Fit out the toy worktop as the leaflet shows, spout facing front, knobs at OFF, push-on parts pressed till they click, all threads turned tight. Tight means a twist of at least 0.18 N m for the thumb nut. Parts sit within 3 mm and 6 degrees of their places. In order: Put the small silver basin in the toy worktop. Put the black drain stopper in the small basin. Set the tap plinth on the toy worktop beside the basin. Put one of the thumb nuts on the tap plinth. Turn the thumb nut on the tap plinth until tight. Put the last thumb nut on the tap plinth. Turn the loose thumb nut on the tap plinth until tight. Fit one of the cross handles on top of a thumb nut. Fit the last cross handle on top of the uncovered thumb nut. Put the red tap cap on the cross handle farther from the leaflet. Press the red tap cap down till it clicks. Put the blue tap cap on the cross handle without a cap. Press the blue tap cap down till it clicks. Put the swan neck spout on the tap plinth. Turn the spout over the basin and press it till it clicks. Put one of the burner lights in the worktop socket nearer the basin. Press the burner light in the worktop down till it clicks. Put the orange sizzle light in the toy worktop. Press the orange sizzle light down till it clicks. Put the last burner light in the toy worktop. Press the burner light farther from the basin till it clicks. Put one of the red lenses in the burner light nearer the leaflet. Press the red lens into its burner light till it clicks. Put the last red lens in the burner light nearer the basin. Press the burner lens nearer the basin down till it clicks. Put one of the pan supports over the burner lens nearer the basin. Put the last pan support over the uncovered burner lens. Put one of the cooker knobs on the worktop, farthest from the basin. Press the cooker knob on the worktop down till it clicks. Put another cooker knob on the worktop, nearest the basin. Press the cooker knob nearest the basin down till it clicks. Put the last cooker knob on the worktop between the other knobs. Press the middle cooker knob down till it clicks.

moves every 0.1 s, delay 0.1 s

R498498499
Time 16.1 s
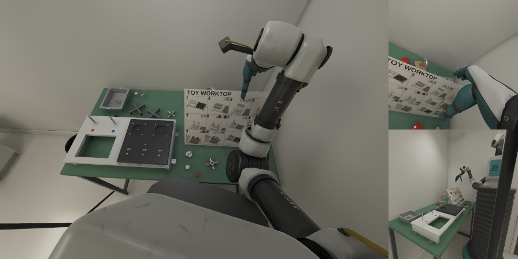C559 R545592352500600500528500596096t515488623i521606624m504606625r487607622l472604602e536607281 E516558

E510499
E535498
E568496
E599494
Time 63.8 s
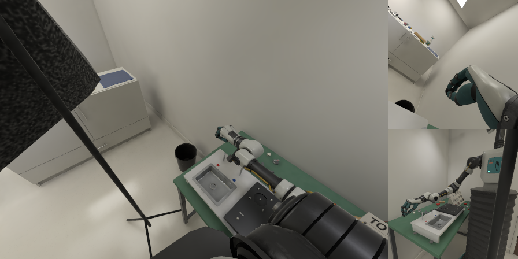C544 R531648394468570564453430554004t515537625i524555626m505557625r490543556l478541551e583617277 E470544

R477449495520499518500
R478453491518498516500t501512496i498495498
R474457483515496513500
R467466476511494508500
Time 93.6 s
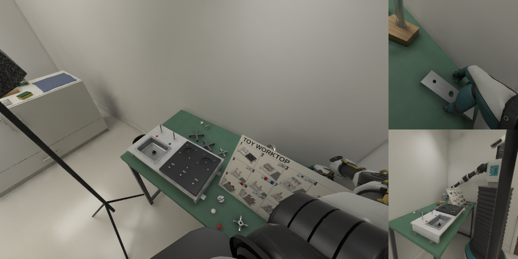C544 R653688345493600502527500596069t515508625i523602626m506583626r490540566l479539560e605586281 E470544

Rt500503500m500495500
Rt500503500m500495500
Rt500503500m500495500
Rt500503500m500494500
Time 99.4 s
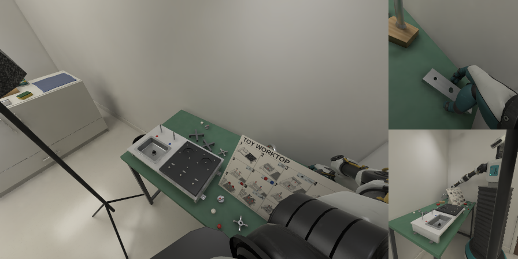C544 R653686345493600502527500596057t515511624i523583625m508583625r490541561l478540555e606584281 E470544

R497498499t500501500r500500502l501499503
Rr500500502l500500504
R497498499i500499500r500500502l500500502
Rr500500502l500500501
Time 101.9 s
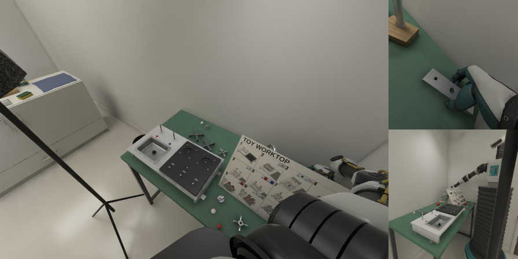C544 R653688346492600502527500596040t515518625i524573626m507572625r490540566l479539559e605587282 E470544

R497496499t500506499i499497499m499498499
Rt501518497i499492498m499494498r500501498l500501498
Rt502529493i499487497m499490496r500500497l501500497
R497494500t503530492i499485497m500488496l501501497
R497490500t503530491i498484496m500486495r500500497l501501497
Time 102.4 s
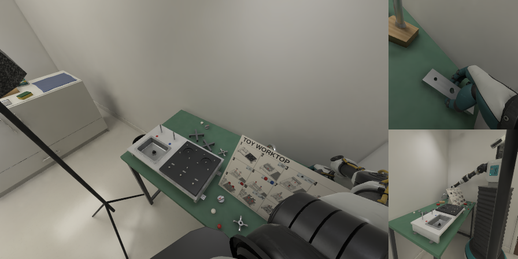C544 R653687346492600502527500596037t515520624i524572625m506571625r490540564l479539557e605587282 E470544

R497487499r500500497
R497486498l500500498
R496488498r500500497l500500498
hold
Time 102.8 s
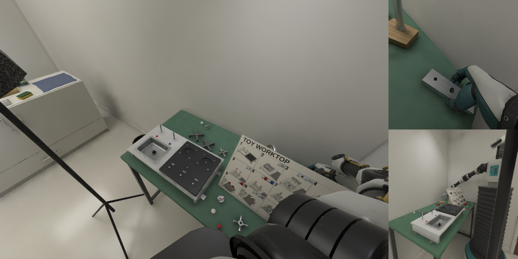C544 R653684346492600502527500596037t515521624i524572625m507571625r490540561l479540555e607581282 E470544

R497495499r500501497l500501498
hold
hold
Rr500501498l500501498
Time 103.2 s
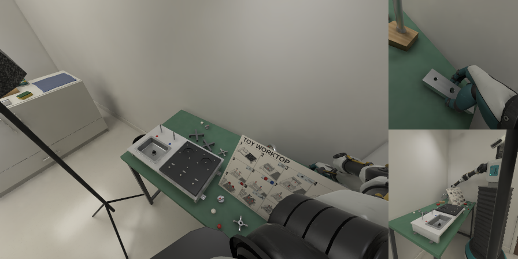C544 R653683346492600502527500596037t515521624i524572625m507571625r490541557l478541552e607581282 E470544

hold
R494496501500498501500
R489496503499496502500r499502499
R482495507498492503500
R474493510496489503500
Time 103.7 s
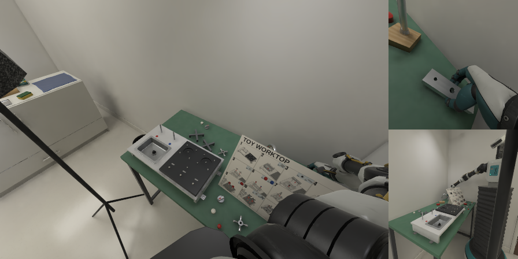C544 R650683347489599500522502598037t515521624i524572625m507571625r490543556l478542551e607581283 E470544

R468491513494485504500
R466490512493483504500
R467488511492482504500
R468486510491482503500
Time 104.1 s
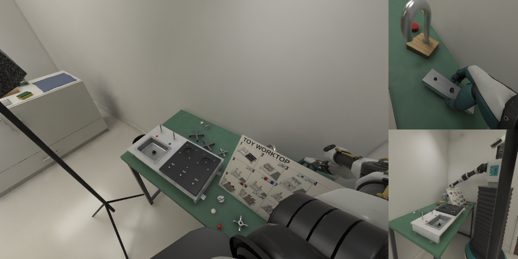C544 R638681352485598489500512599037t515521624i524572625m507571625r490543556l478542550e606580286 E470544

R470483510490482501500
R473481509489482500500
R477479507489482498500
R482477506489483496500
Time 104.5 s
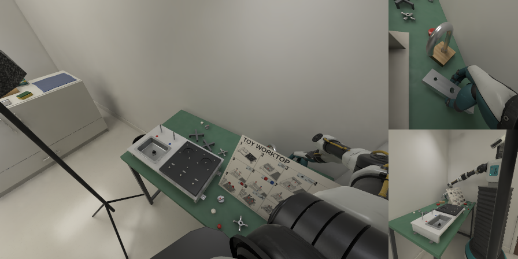C544 R629675355489595472477525594037t515521624i524572625m507571625r490543556l478542550e604579290 E470544

R487474505488484494500
R492470505488486492500
R495467505488487491500
R498465505489488489500
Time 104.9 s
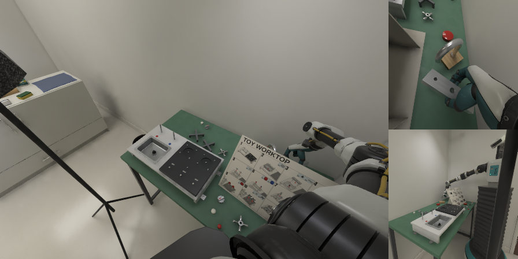C544 R626665357505590456462542582037t515521624i524572625m507571625r490543556l478542550e603577294 E470544

R497464508491489490500
R492466510494490491500
R485469513496490494500
R480472514499490497500
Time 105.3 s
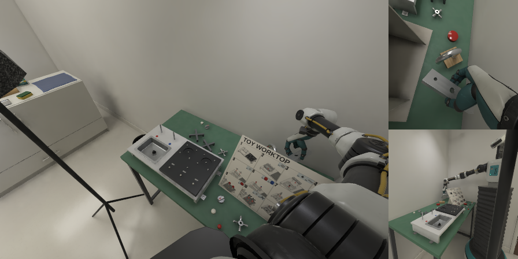C544 R625653362523583450457555572037t515521624i524572625m507571625r490543556l478542550e602575297 E470544

R477474515501490499500
R477475515502490500500
R476477516503491500500
R476481516504493500500
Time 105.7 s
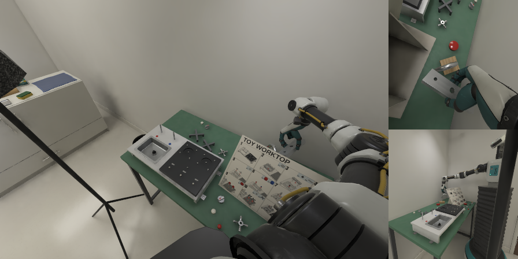C544 R617644369529584455448554567037t515521624i524572625m507571625r490543556l478542550e601574299 E470544

R475486518507496501500
R475492520509500502500
R476498521511503503500
R476502521511505504500
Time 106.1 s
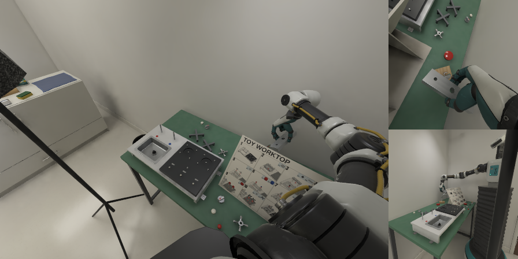C544 R608641378529589465446545571037t515521624i524572625m507571625r490543556l478542550e599576300 E470544

R476504521512506505500
R474505522513507506500
R474504522513508507500
R473503523513508508500
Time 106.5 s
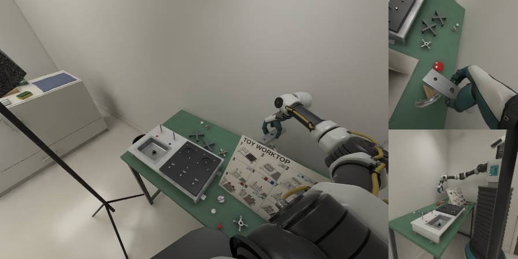C544 R599644387519596478450529582037t515521624i524572625m507571625r490543556l478542550e598579300 E470544

R471501523514508510500
R470499524514509511500
R472497521513508510500
R477496516510506508500
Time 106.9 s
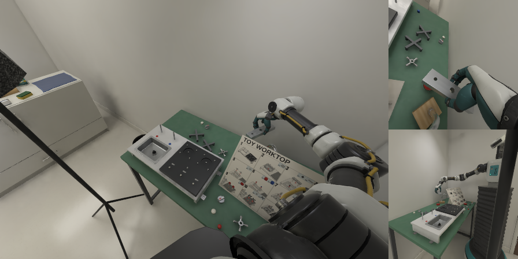C544 R587644398504600494457507590037t515521624i524572625m507571625r490543556l478542550e596584299 E470544

R485496509507504505500
R493497504
hold
R499498499
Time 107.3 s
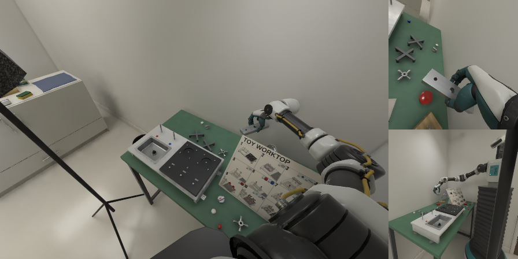C544 R584644401500600500460500592037t515521624i524572625m507571625r490543556l478542550e596586299 E470544

hold
B500501501
B502504507
B506510519
R497497498500500500500 B510518534
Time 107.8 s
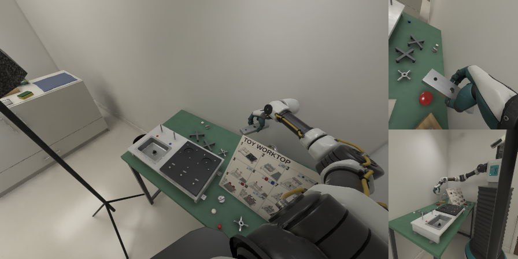C544 R583644401499600500460500592037t515521624i524572625m507571625r490543556l478542550e593586300 E470544

B513526547
B516532558
B519538567
B520541573
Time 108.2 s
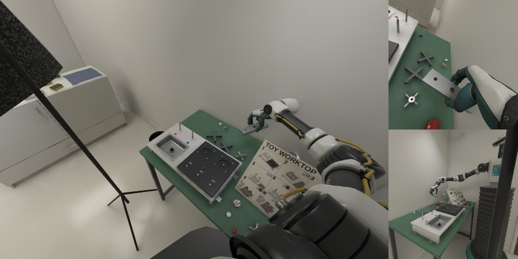C544 R582644401499600500460500592037t515521624i524572625m507571625r490543556l478542550e591585301 E470544

B521543577
B520543578
B520541575
B519539571
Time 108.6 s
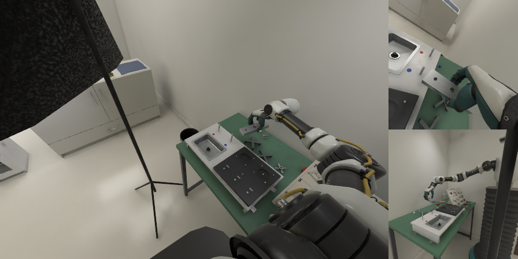C544 R583644400499600499460500592037t515521624i524572625m507571625r490543556l478542550e592585301 E470544

B517534562
B514530553
B511522541
B508514527
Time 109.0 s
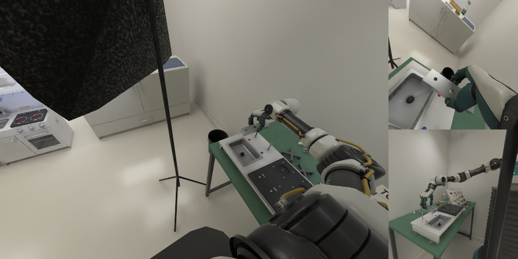C544 R584644400500600499460500592037t515521624i524572625m507571625r490543556l478542550e596585300 E470544

B504506513
hold
hold
hold
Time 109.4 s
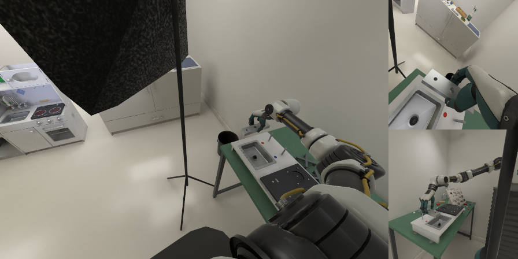C544 R585644401499600499461500592037t515521624i524572625m507571625r490543556l478542550e597585299 E470544

hold
hold
hold
hold
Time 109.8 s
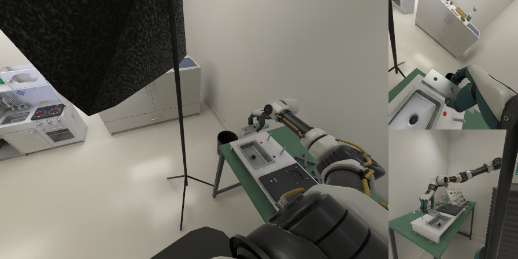C544 R583644401499600500460500592037t515521624i524572625m507571625r490543556l478542550e596585299 E470544

Rt504529491
hold
hold
R505498500500506500500
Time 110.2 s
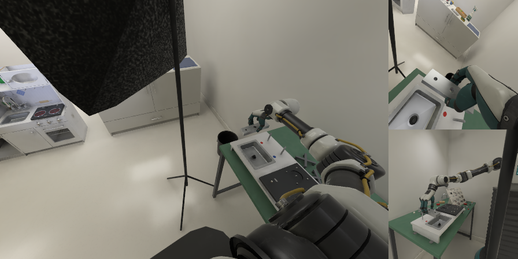C544 R584644401499600500460500592037t516521624i524572625m507571625r490543556l478542550e596585299 E470544

R511499502500513500500
R520499503499522501500
R525500502499529502500
R528500500500533502500
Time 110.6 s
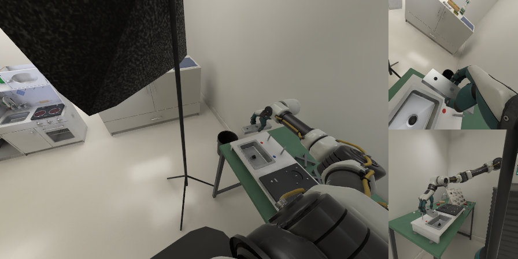C544 R589644402498600499480501598037t516521624i524572625m507571625r490543556l478542550e597586298 E470544

R527500498500534501500
R525500496500534501500
R524500494500534502500
R523500491501534502500
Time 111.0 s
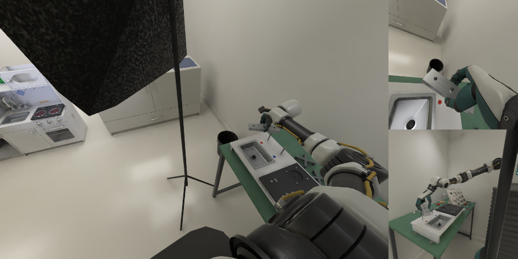C544 R600645402496600500524501597037t516521624i524572625m507571625r490543556l478542550e597587296 E470544

R522500488501534502500
R521500485501534501500
R521501483500534501500
R520502479501534501500
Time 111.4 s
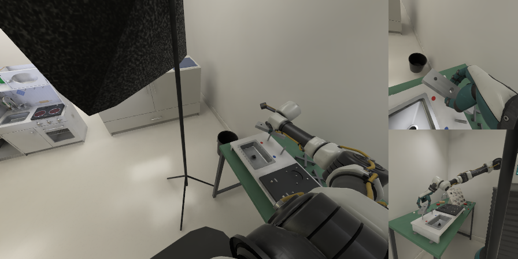C544 R609646398494600504565501576037t516521624i524572625m507571625r490543556l478542550e598587295 E470544

R519504477501533502500
R515505480501525501500
R510507485500517501500
R504505491500509500500
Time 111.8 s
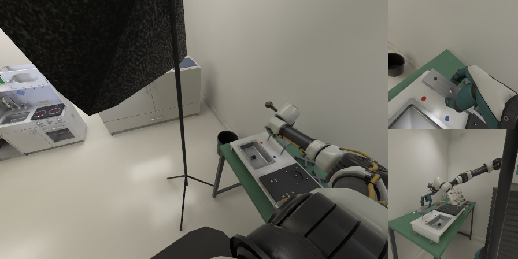C544 R616648390494600507589502546037t516521624i524572625m507571625r490543556l478542550e599587293 E470544

hold
R499498498t502529491i499484496
hold
hold
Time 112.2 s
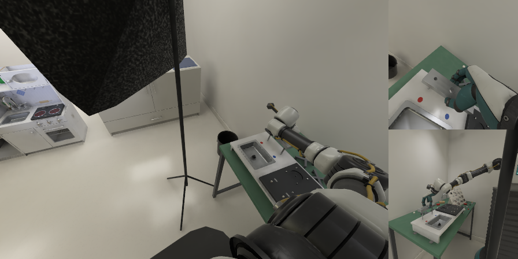C544 R616650389495600508591502541037t516521624i524572625m507571625r490543556l478542550e599588293 E470544

R500503498500499501500
R501507498500498502500
R501508498
R500505499500499501500
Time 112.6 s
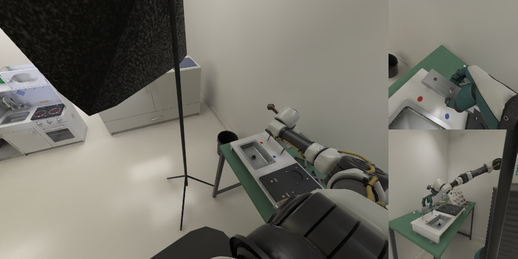C544 R617652389493599507590503543037t515520624i525572625m507571625r490543556l478542550e598589293 E470544

R499503499
R498502499
R498502499
hold
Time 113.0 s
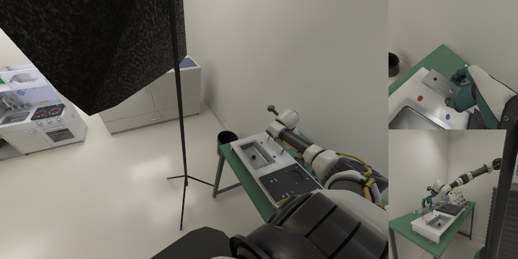C544 R617654389492599507590504543037t516521624i525572625m507571625r490543556l478542550e597591293 E470544

hold
hold
hold
hold
R500498498
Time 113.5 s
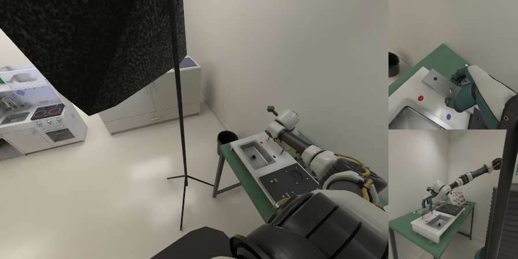C544 R617654389492599507590504543037t516521624i525572625m507571625r490543556l478542550e597591293 E470544

R501499498
hold
hold
hold
R499507499
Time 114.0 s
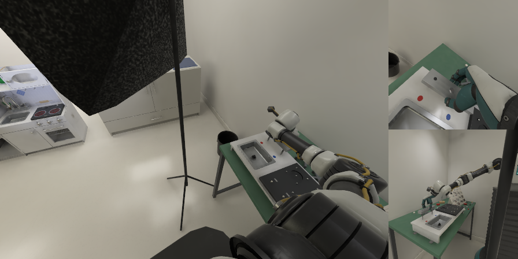C544 R617655389492599507590504543037t516520624i525572625m507571625r490543556l478542550e597591293 E470544

R499517499
R498524499
R499524499500500500500
R499523499
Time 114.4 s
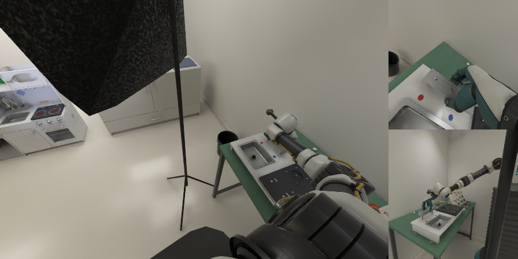C544 R617662389492599507590504543037t516520624i525572625m507571625r490543556l478542550e591599293 E470544

R499522499
R498516499
R498508499
R499501499
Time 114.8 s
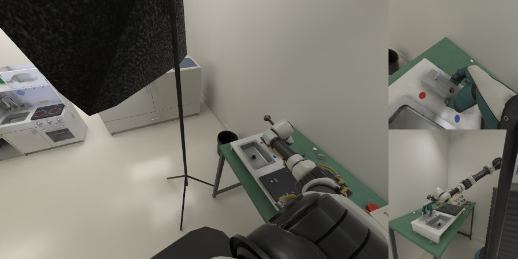C544 R617670389492599507590504543037t516520624i525572625m507571625r490543556l478542550e586604295 E470544

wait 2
Rt501515497i499492499m499493498
R499498499t501500500i500499500m500499500
Rt500498500i500502500m500502500
R499496499t500496500i500504500m500504500
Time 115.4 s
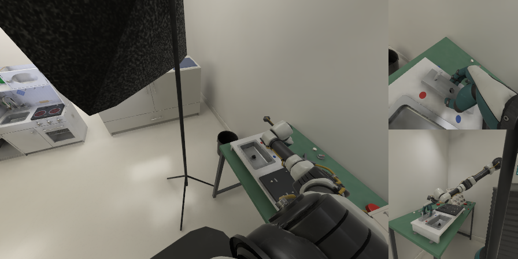C544 R617670389492599507590504543039t516518625i525572626m507571625r490543556l478542550e586604295 E470544

R499493499t499492500i500511500m500511500r500499502l500499501
R499489499t499491500i499511500m500512500r501496503l501498505
R499485499t499494500i499507500m500508500r500499505l500499504
R499480499500501500500t500499500r500499504l501498504
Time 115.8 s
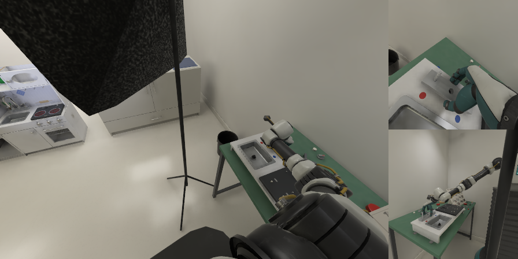C544 R617668389492599507590504543058t515510625i524583626m507582625r490541558l478540553e588602294 E470544

R499466501500505500500i500499500r500500506l500499504
R499452503500510500500t500501500r500499505l501499504
R499443503500513500500r500500504
R499442502500514500500r500500502
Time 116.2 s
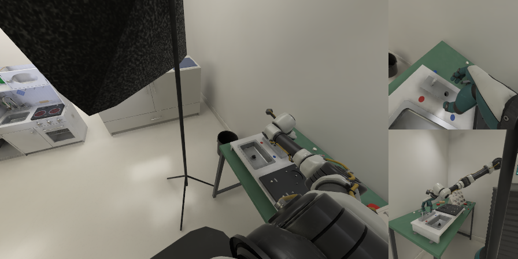C544 R617654390493599508594504535059t515510625i524583626m507584625r490540564l479539558e594594295 E470544

R499441500500515500500l500500501
R499440498500515501500
R499441496499515501500
R499443494499514500500
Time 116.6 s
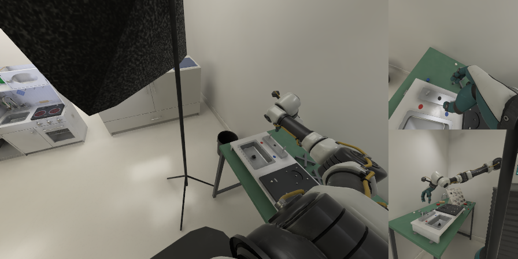C544 R617633390494599510599504516059t515510624i524583626m507584625r490540566l478539559e598581299 E470544

R499453494499512500500
R499466495500508500500
R499482496
hold
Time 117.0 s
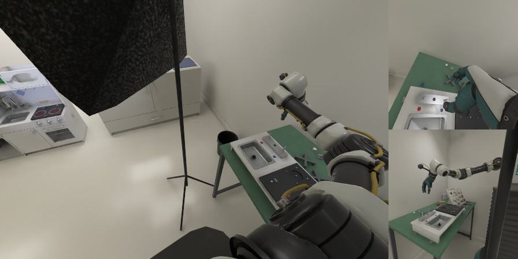C544 R617616389495599510600505502059t515510624i524583626m507584625r490540566l478539559e598576302 E470544

hold
hold
hold
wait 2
R499499497
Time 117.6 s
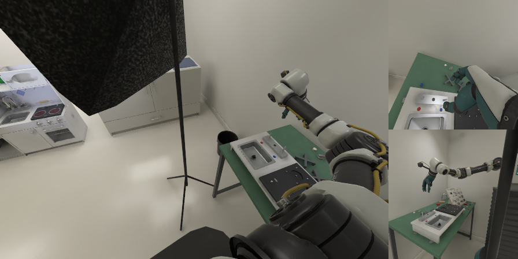C544 R617616389495599510600505502059t515510624i524583626m507584625r490540566l478539559e598576302 E470544

hold
hold
hold
hold
B500501495
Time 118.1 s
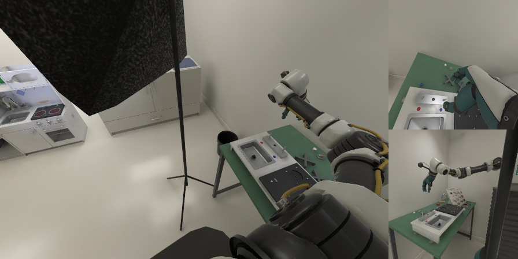C544 R617616389495599510600505502059t515510624i524583626m507584625r490540566l478539559e599575301 E470544

B500502487
B499503477
R499498497500501500500 B499504467
B499505458
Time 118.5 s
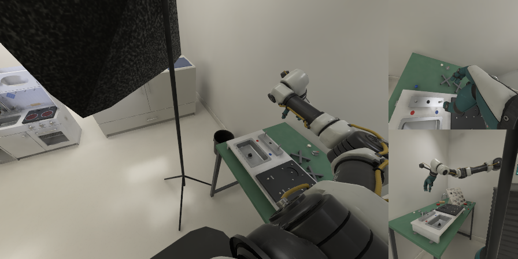C544 R617616389495599510600504501059t515510624i524583626m507584625r490540566l478539559e599576301 E470544

B499506450
B498507443
B498508435
B499509429
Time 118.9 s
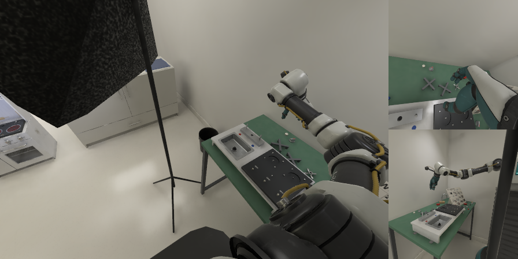C544 R617616389495599510600505501059t515510625i524583626m507584625r490540566l478539559e598577301 E470544

R499497497 B499509425
B498509421
B498510418
B498511416
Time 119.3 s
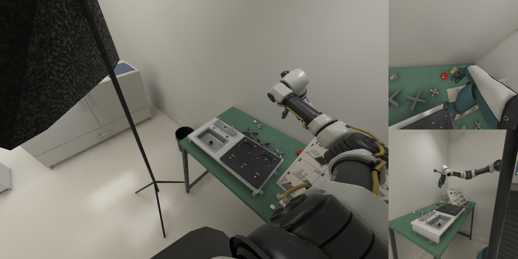C544 R617616389495599510600505501059t515510625i524583626m507584625r490540566l478539559e598577302 E470544

B499510417
B498510416
B498510418
B498510422
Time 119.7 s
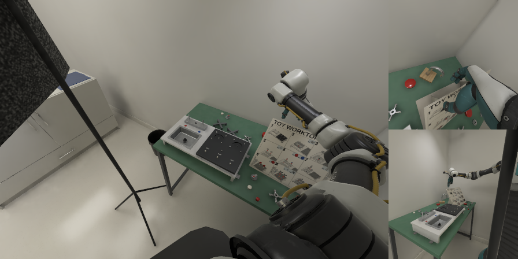C544 R617616389495599510600505501059t515510625i524583626m507584625r490540566l478539559e598577302 E470544

B499509427
B499508432
B499508437
B499507444
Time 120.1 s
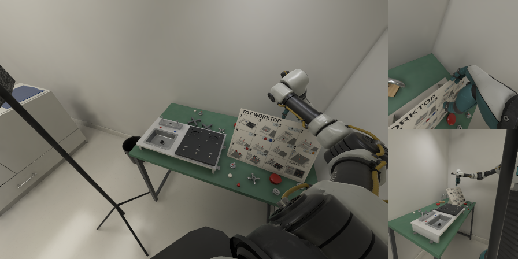C544 R617616389495599510600505501059t515510624i524583626m507584625r490540566l478539559e598577302 E470544

B499506453
B499505460
B499503470
B499502480
